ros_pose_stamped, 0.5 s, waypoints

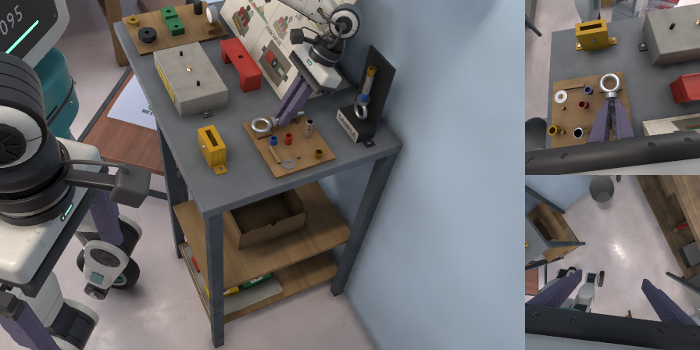R 376 -285 334, 0 0 -100, 0 -100 0, 128. L 472 347 28, -36 -30 -88, -64 77 0, 11. Base. Camera 599 -476 831, -12 62 -77, 96 26 6
right_pose: {position: {x: 0.3764, y: -0.2847, z: 0.3337}, orientation: {x: -1.000, y: 0.000, z: 0.000, w: 0.000}}
right_gripper: {position: 0.1280}
left_pose: {position: {x: 0.4722, y: 0.3472, z: 0.0281}, orientation: {x: 0.329, y: -0.913, z: 0.081, w: 0.227}}
left_gripper: {position: 0.0111}
base: {forward: 0.0000, left: 0.0000, turn_left: 0.000}

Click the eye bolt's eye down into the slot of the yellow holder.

right_pose: {position: {x: 0.3761, y: -0.2855, z: 0.3341}, orientation: {x: -1.000, y: 0.000, z: -0.001, w: 0.000}}
left_pose: {position: {x: 0.4696, y: 0.3445, z: 0.0553}, orientation: {x: 0.329, y: -0.913, z: 0.081, w: 0.226}}
left_gripper: {position: 0.0000}
base: {forward: -0.0002, left: -0.0001, turn_left: 0.000}
